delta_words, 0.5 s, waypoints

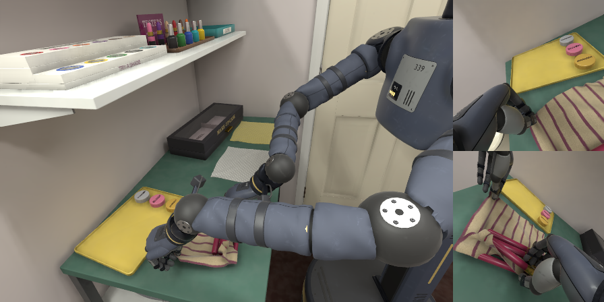R 0 531 515, -5 100 2, -95 -5 32, 24, tips 15 27 124, 21 67 125, 4 67 126, -13 67 121, -28 69 109. L -161 514 397, 10 98 20, 99 -7 -15, 0, tips 17 -40 125, 17 -51 125, 4 -48 126, -13 -47 122, -28 -49 109. Base. Camera 1021, -3 50 87, 100 6 0

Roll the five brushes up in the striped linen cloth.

R right 0 close 24t500507500i500489500m500489499r500492500l500490500 L right 0t501475489i502515494m500507496r500500500l500500500 B500500500
